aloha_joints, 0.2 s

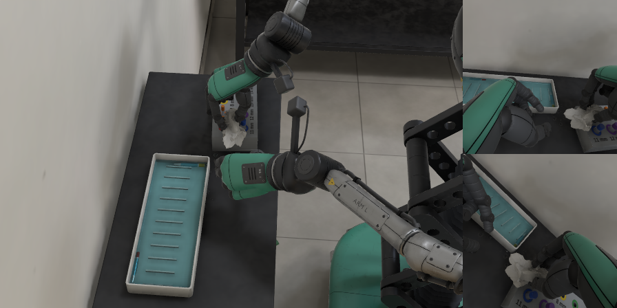R joints 102 16 -116 98 -127 56 -93, 505 48 78, 1 0 -100, 98 22 1, 8, tips 12 30 125, 24 54 126, 6 52 128, -10 43 56, -22 42 50. L joints 52 74 -76 124 22 -30 114, 476 154 88, 21 -67 -71, -96 -30 0, 10, tips 15 -29 124, 15 -65 126, 6 -44 74, -10 -40 66, -22 -39 60. Torso joints 306. Base. Camera 385 897 960, 9 -65 -75, -99 -13 0
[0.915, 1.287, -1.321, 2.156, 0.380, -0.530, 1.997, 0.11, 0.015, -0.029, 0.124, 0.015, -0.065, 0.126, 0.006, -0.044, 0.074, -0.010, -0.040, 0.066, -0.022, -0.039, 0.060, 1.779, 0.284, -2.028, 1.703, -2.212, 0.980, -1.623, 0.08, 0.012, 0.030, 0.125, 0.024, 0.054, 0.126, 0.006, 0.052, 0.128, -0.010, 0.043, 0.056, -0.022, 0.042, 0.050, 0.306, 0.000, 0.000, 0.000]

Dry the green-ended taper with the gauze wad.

[0.915, 1.287, -1.321, 2.156, 0.380, -0.530, 1.997, 0.11, 0.015, -0.029, 0.124, 0.015, -0.065, 0.126, 0.006, -0.044, 0.074, -0.010, -0.040, 0.066, -0.021, -0.039, 0.060, 1.768, 0.282, -2.034, 1.704, -2.228, 0.977, -1.612, 0.00, 0.016, 0.049, 0.120, 0.022, 0.045, 0.123, 0.005, 0.040, 0.122, -0.010, 0.043, 0.057, -0.022, 0.042, 0.050, 0.306, 0.000, 0.000, 0.000]
